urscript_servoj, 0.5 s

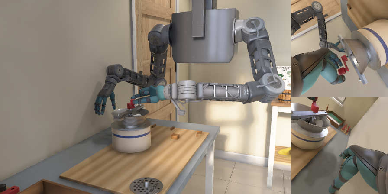R joints -30 10 33 134 35 -75 -15, 332 -414 130, 0 0 -100, 100 0 0, 96, tips 15 -12 123, 21 106 124, 4 106 125, -13 107 122. L joints 37 20 -59 91 111 -38 -154, 491 -157 231, 59 -79 -18, 80 60 -1, 31, tips 15 -24 124, 24 -70 125, 7 -70 125, -10 -41 62. Torso joints 518. Base. Camera 1388 353 449, -87 -45 -19, -45 89 -2
servoj([-0.5170, 0.1818, 0.5735, 2.3448, 0.6148, -1.3174, -0.2670]) # right
rq_move(0) # right
set_thumb([0.015, -0.012, 0.123]) # right
set_index([0.021, 0.106, 0.124]) # right
set_middle([0.004, 0.106, 0.125]) # right
set_ring([-0.013, 0.107, 0.122]) # right
servoj([0.6476, 0.3430, -1.0285, 1.5874, 1.9387, -0.6710, -2.6902]) # left
rq_move(173) # left
set_thumb([0.015, -0.024, 0.124]) # left
set_index([0.024, -0.070, 0.125]) # left
set_middle([0.007, -0.070, 0.125]) # left
set_ring([-0.010, -0.041, 0.062]) # left
set_torso([0.518])
set_base([0.000, 0.000, 0.0000])

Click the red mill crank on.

servoj([0.8769, 0.4229, -1.2457, 1.7320, 1.6877, -0.4457, -1.9844]) # left
rq_move(183) # left
set_thumb([0.015, -0.028, 0.124]) # left
set_index([0.024, -0.067, 0.125]) # left
set_middle([0.007, -0.067, 0.125]) # left
set_ring([-0.010, -0.041, 0.065]) # left
